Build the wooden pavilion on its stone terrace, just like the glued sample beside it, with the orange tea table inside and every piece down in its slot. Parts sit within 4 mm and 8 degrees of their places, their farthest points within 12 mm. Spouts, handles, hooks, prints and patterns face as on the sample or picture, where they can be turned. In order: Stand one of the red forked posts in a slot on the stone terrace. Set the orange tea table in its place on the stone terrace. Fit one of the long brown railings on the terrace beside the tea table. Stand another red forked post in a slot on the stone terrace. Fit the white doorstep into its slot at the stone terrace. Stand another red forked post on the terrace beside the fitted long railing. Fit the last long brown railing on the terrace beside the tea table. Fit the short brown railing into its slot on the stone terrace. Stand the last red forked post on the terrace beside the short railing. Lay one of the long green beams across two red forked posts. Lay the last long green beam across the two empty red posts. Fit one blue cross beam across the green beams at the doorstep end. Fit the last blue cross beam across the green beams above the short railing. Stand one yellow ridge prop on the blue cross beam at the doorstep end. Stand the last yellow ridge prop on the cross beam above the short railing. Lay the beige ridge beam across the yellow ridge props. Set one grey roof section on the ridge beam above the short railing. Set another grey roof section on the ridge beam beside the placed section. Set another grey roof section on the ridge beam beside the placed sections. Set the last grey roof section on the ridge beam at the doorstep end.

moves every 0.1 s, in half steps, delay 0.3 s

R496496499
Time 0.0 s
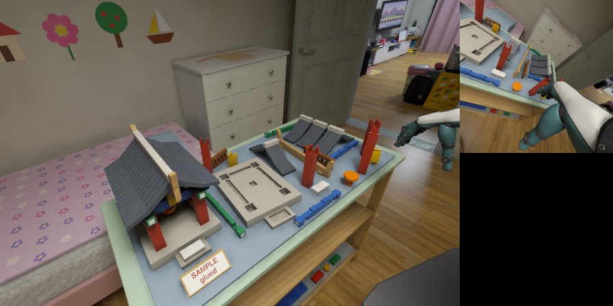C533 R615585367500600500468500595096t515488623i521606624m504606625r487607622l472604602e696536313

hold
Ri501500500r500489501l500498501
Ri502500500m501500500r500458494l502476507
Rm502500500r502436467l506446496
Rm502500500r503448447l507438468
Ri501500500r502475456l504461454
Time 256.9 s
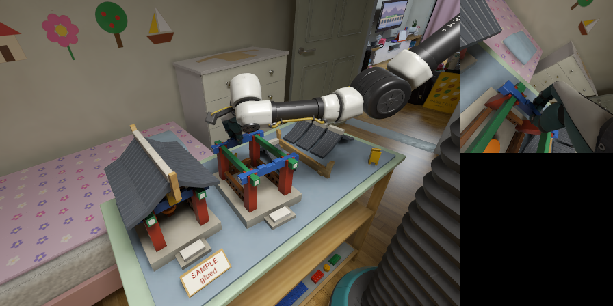C533 R500592413520597513449499586007t514535624i521557626m506557625r490543556l478542551e584548378

R503502497507498504500
R503504497
R502506500
hold
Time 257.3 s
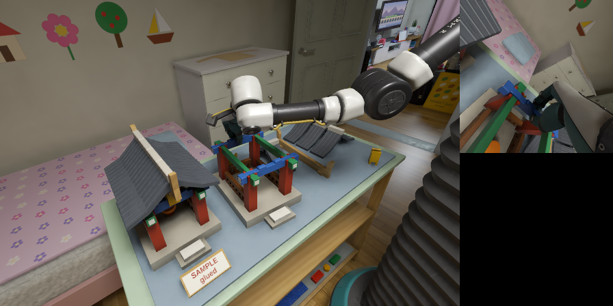C533 R500593413519597516449496586007t514535624i521557625m506557625r490543556l478542551e584548378

hold
R504500499t502524491i499483493m500492496
R504496499t501518494i500487495m500494497
Rt500506498i500496498m500498499
Rt500499500i498501500m500501500
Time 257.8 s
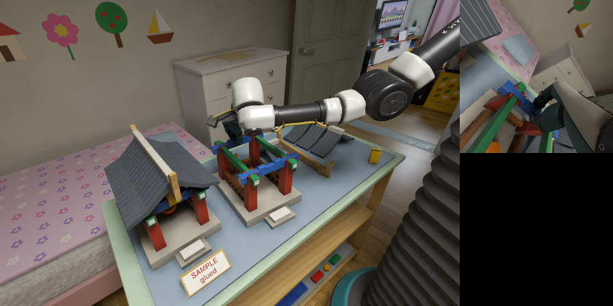C533 R500593412518597516448495585007t514535624i521557625m506557625r490543556l478542551e585549378

Rt499497500i498503500m500503500
Rt500495500i499505500m500505500
Rt500493500i500509500m500509500r500498504l500499501
Rt501495500i502507500m500507500r500499504l500498505
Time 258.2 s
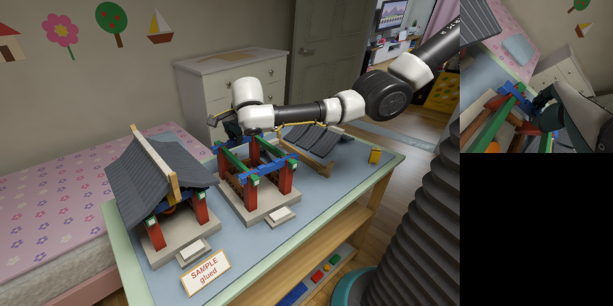C533 R500593413518597516448495586009t514533624i522558626m506557625r490543556l478542551e585549378

Rt501498500r500498507l500499504
R502492500l500499503
R502474500i501500500r500500504l500500502
R502456500r500500502
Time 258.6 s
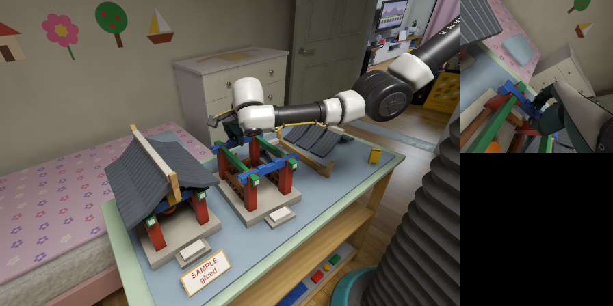C533 R500593412518597516448495585024t514527624i522566626m506565625r490541559l478540553e585549378

R509454504500502502500r500500502l501500502
R521464509499506502500t500494500i500506500m500506500
R542476520497510503500t500492500i500509500m500509500r500500502l501500502
R562484532497514503500
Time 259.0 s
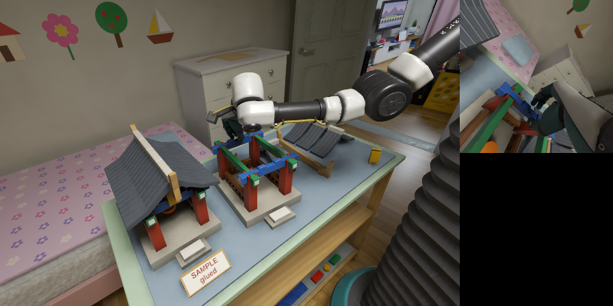C533 R500589413518597516448495585025t515527624i524567626m506567625r490541564l478540556e585549378

R583494543497518505500t500496500
R597500548495520505500l500499501
R602510546493522506500
R604516544494522508500
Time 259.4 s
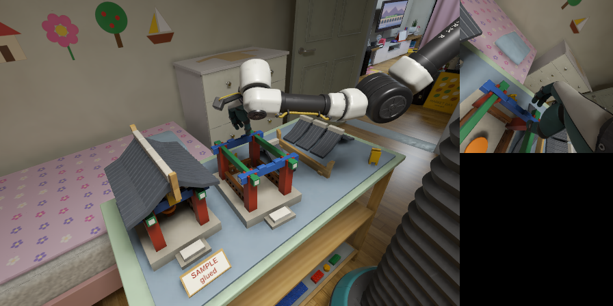C533 R508584417517598514454496588039t515520624i524574626m506574625r490541566l479540559e590553383

R605522540496522507500
R608526535496520507500
R606530529496520507500
R607532525496520507500
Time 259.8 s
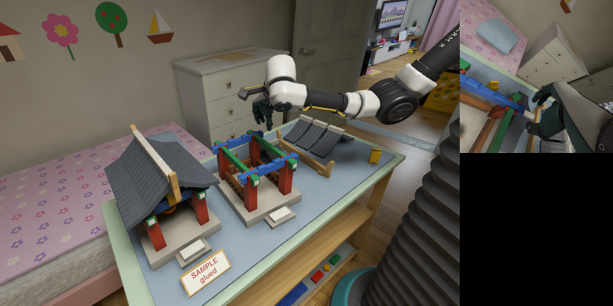C533 R527586426514599508467497594042t515519624i524575626m506575625r490541566l479539559e606561396

R608530520495520505500
R609528516495520505500
R610524509497522505500
R612522503497524505500
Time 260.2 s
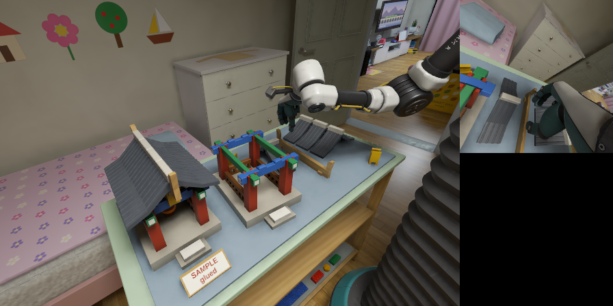C533 R549593432508600503481498598042t515519624i524575626m506575625r490541566l479539560e628563411

R613520496497526505500
R609518491499526504500
R610518485499526502500
R609518481499526502500
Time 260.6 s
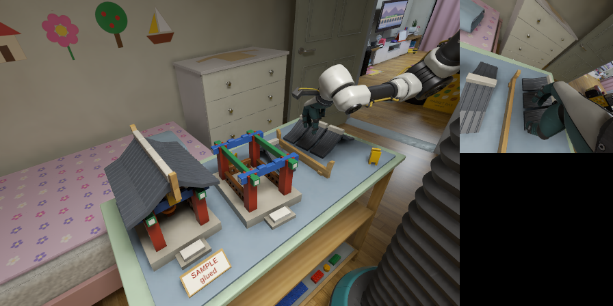C533 R571599435504600500496501600042t515519624i524575626m506575625r490541566l479539560e650555425

R609520475500526502500
R606520471500526502500
R603518468500526500500
R597516467502526500500
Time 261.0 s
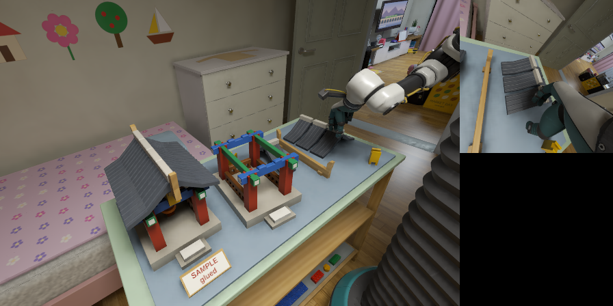C533 R594603432501600498514502599042t515519624i524575626m506576625r490541566l479539560e667546431

R583516469501524498500
R567518473501520498500
R546518478501514498500
R529518484502508500500
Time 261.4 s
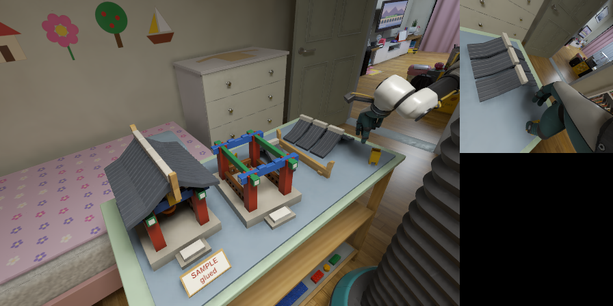C533 R616607427499600499532501595042t515519624i524575626m506576625r490541566l479539560e685545420

R512510491
R505504497
R500498498500500498500
hold
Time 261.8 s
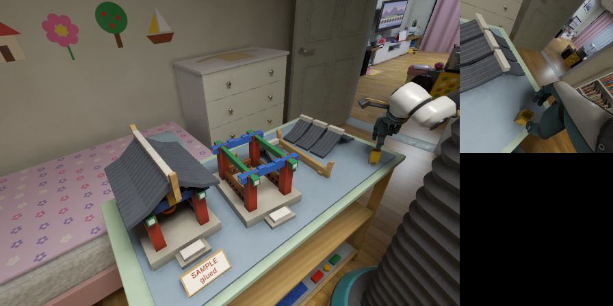C533 R626611422500600500542500591042t515519624i524575626m506575625r490541566l479539560e693546408

hold
hold
hold
hold
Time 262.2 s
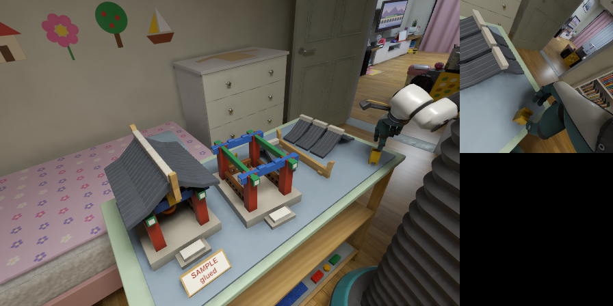C533 R627611422501600500543500590042t515519624i524575626m506576625r490541566l479539560e693546408

R495500497
R495500495
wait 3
R498510499500500502500
R498524499
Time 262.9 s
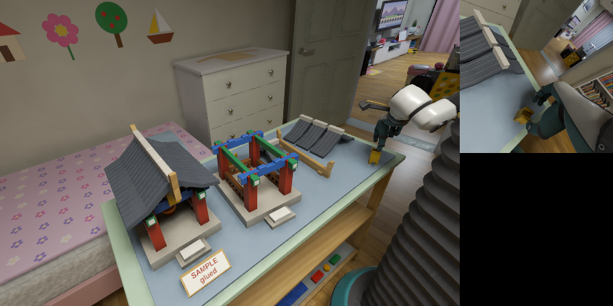C533 R627612422501600500543500590042t515519624i524575626m506576625r490541566l479539560e693546407

R498534499
R498534499
R500528498
R500520498
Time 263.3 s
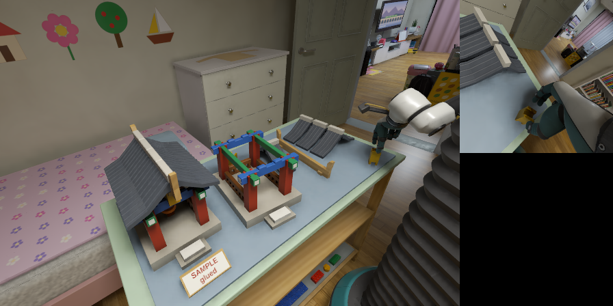C533 R627615422500600500543500590042t515519624i524575626m506576625r490541566l479539560e693547406

hold
hold
R499498496
Rt500506500i500494500m500495500
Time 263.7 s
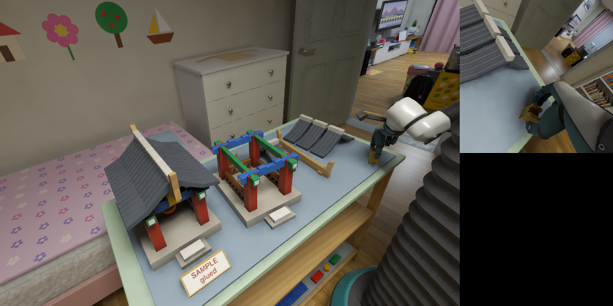C533 R627621422500600500543500590042t515519624i524575626m506576625r490541566l479539560e692549403

hold
Ri500494500
Rt500505500i500494500m500495500
Rt500504500i500494500
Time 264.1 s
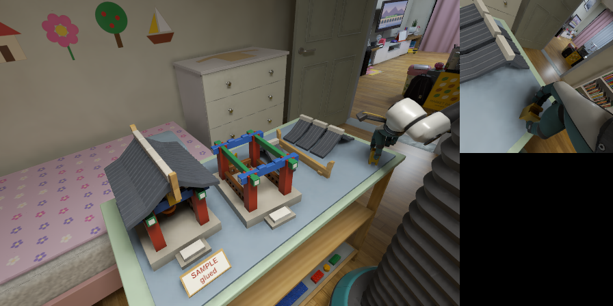C533 R627621422500600500543500590037t515521624i524573626m506573625r490541566l479539560e692549403

Rt500504500i500494500m500495500
Rt500499500i500499500m500495500
hold
Rt501509498i499494498m500498499r500500499
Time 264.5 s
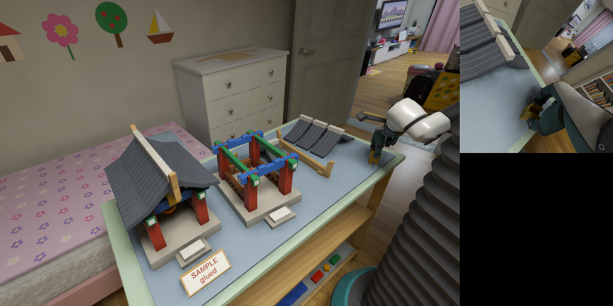C533 R627621422500600500543500590026t515526625i524566626m506568625r490541566l479539560e692549403

Rt502519495i499490497m500496498r500500497l501501498
Rt502525492i498488496m500493496
Rt502523493m500491497r500500497l501500497
R498494499i498488496m500491496r500500497l500500497
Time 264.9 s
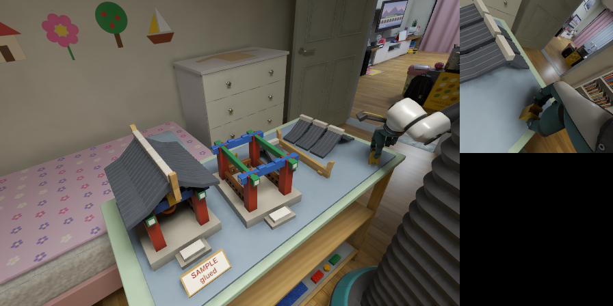C533 R627621422500600500543500590024t515526625i524565626m506565625r490541566l479539559e692549403

R498490499
R500482498r500500497l500500498
R500476498r500500497l500501498
R500472498
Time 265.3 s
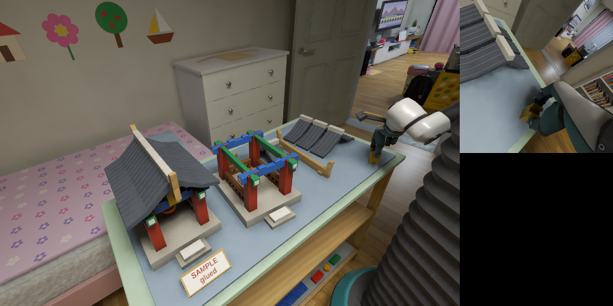C533 R626621422500600500543500590022t514528624i524564625m506566625r490541562l479539556e692549403

R498470499r500501497l500501498
R498474499
hold
R499494496t504522493r499501498l500501498
